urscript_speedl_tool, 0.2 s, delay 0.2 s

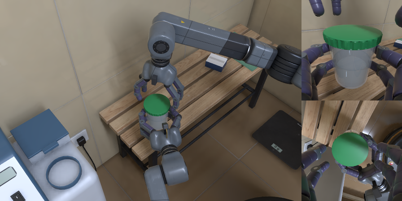R 19 834 696, -3 100 -1, 92 2 -38, 110, tips 22 -64 176, 22 64 176, -22 64 176, -22 -64 176. L 14 927 693, -21 14 97, 98 0 22, 77, tips 22 48 175, 22 -48 175, -22 -47 175, -22 48 175. Camera 1528, -1 77 63, 100 1 0

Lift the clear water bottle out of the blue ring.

speedl(in_tool([-0.002, 0.002, 0.003, 0.01, 0.03, 0.80]), a=5) # right
rq_move(70) # right
set_thumb([0.000, 0.000, 0.000]) # right
set_index([0.000, 0.000, 0.000]) # right
set_middle([0.000, 0.000, 0.000]) # right
set_ring([0.000, 0.000, 0.000]) # right
speedl(in_tool([0.000, 0.000, 0.000, 0.00, 0.00, 0.00]), a=5) # left
rq_move(149) # left
set_thumb([0.000, 0.000, 0.000]) # left
set_index([0.000, 0.000, 0.000]) # left
set_middle([0.000, 0.000, 0.000]) # left
set_ring([0.000, 0.000, 0.000]) # left
